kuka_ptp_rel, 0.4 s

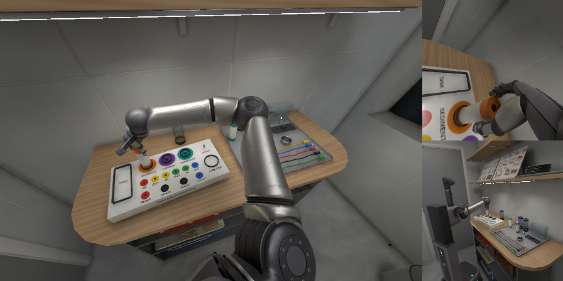R joints 119 44 66 101 -98 -56 46, 564 -93 1005, 1 -2 -100, 97 24 0, 56, tips 13 5 105, 20 73 105, 6 73 105, -8 35 53. Torso joints 734. Base. Head -43 45. Camera 111 -57 1410, 52 -48 -70, -68 -74 0

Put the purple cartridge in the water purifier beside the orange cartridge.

PTP_REL {A1 0.53, A2 -0.04, A3 0.27, A4 -0.07, A5 0.64, A6 -0.54, A7 -0.31}
GRIP(56.5)
